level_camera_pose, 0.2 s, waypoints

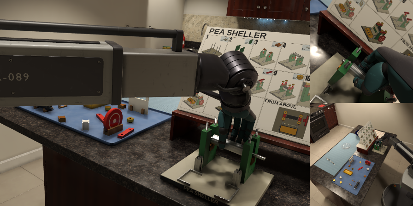R 201 293 666, -5 100 3, 52 0 86, 19, tips 17 32 121, 22 66 123, 4 65 123, -13 65 119, -27 80 106. Base. Camera 381, 2 29 96, 100 -7 0
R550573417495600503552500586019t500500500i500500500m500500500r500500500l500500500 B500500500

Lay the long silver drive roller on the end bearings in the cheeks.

R551574416495600503552500586004t502532484i499483496m500487495r500496499
